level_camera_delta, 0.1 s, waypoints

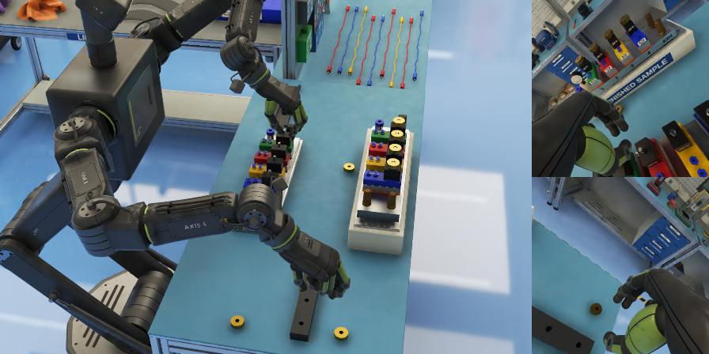R 66 989 921, 1 100 0, 98 -1 -21, 41, tips 15 19 124, 24 74 125, 6 75 125, -10 40 66, -22 39 59. L 13 980 1428, 1 100 0, -98 1 19, 12, tips 16 -38 120, 22 -65 124, 6 -66 123, -10 -40 64, -21 -40 58. Base. Camera 1122, -2 62 79, 100 3 0

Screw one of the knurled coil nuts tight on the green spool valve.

R501500500499500500499t500500500i500499500m500500500r500501499l500500500 L559463527501501501527t499519504i502491502m500492503r500500501l500501501 B499500500
